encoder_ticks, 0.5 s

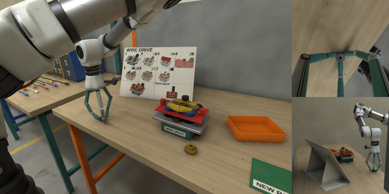R joints -55 144 53 127 -82 62 84, 366 -93 839, 0 0 -100, -100 5 0, 26, tips 0 -19 199, 17 9 200, -16 10 199. Torso joints 269. Base. Camera -4 -593 1205, 74 52 -42, 55 -83 -5
1419,3691,2655,3489,1118,2754,3008,26,0,-19,199,17,9,200,-16,10,199,269,0,0,2048

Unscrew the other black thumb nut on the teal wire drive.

1419,3691,2655,3490,1118,2754,3008,36,0,-24,199,22,11,200,-21,13,199,269,0,0,2048
